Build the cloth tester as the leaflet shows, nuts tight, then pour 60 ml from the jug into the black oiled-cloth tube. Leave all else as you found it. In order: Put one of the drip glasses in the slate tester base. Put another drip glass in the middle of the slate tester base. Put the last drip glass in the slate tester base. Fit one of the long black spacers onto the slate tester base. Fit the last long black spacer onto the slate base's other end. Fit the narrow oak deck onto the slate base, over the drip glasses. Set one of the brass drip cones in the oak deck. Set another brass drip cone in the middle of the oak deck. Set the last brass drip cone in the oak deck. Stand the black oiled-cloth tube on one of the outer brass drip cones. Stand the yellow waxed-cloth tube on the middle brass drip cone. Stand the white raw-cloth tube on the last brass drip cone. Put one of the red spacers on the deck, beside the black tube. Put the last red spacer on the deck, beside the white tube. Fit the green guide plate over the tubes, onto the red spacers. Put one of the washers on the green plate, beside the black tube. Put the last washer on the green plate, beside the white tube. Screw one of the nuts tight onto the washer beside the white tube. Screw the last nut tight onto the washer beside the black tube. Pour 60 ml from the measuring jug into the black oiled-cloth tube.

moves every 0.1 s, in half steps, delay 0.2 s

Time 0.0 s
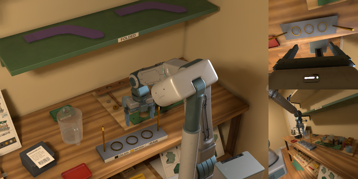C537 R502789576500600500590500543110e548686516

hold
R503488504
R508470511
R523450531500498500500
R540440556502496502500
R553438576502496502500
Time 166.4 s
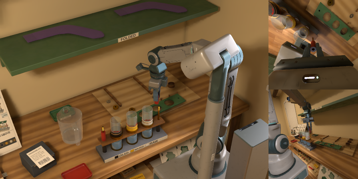C537 R521777601500600500533500594019e579685543

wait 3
R502500500
R506502497
R509504494
R511504494
R510504496
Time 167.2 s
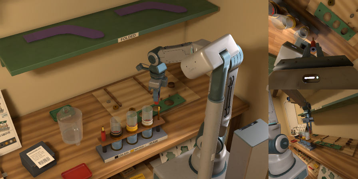C537 R522777601500600500533500594019e579685543

R510504496
R508506497
R504508497
R502510500
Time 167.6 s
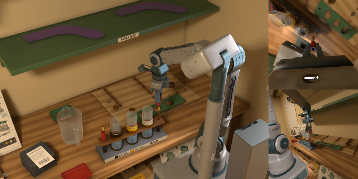C537 R524778600500600500533500594019e581685543

R500512500
R500512500
R500510500
R500510500502500500500
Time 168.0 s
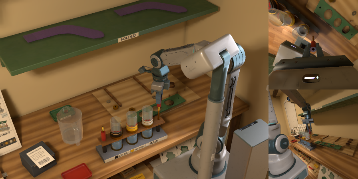C537 R524780599500600500533500594019e580685543

R500512500
R500512498502500500500
R500510498502500500500
R500510498
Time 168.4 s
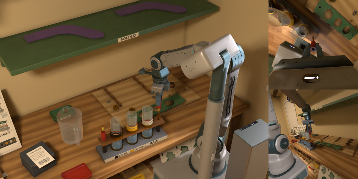C537 R524783599500600501533499594019e580685543

R500510498502500500500
R500512498
R500512498
R500512498
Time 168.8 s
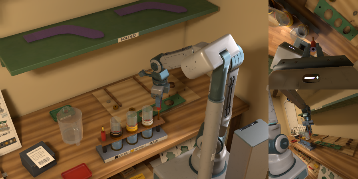C537 R524785599500600502533498594019e579685543

R500512498
R502510498
hold
hold
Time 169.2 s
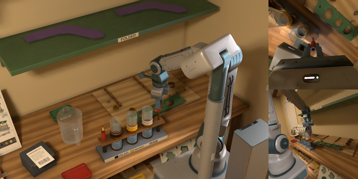C537 R524787599500600503533497594018e578685544

hold
R502518500496500501500
R502536502
R502554502496500501500
R502558500
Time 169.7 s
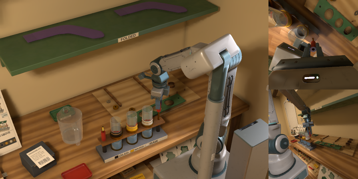C537 R524790599500600502533499594018e575685545

R502548500
R502532500
hold
R500506500
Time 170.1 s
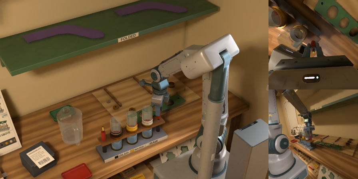C537 R524799599500600500533500594019e570685547

hold
hold
hold
R502498500500500500511
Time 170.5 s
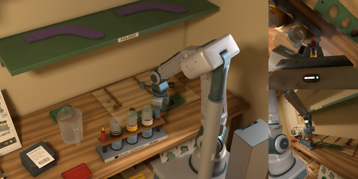C537 R524801599500600500533500594018e568685548

hold
hold
hold
hold
